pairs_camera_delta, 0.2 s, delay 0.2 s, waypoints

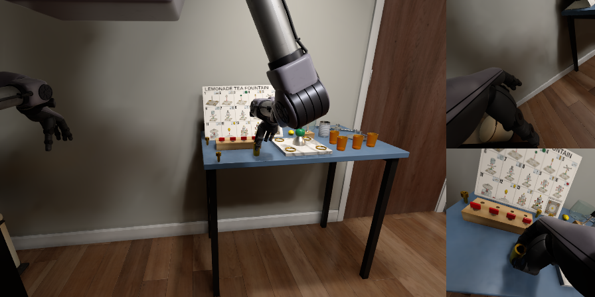R 145 -10 980, -26 90 36, 14 -33 93, 20, tips 14 29 124, 22 65 126, 5 63 125, -11 40 64, -27 38 57. L -573 -22 797, 1 94 33, 11 33 -94, 96, tips 15 12 123, 26 -105 124, 5 -106 125, -16 -106 122, -40 -102 103. Base. Camera 361, -1 -94 -33

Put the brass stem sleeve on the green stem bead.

R: position x=+3 y=-20 z=-6 grip=-14 thumb thumb_x=+2 thumb_y=+17 thumb_z=-5 index index_x=-1 index_y=-10 index_z=-3 middle middle_x=+0 middle_y=-7 middle_z=-3 ring ring_x=+0 ring_y=+0 ring_z=-2 little little_x=+0 little_y=+0 little_z=-2 | L: position x=+0 y=+0 z=+0
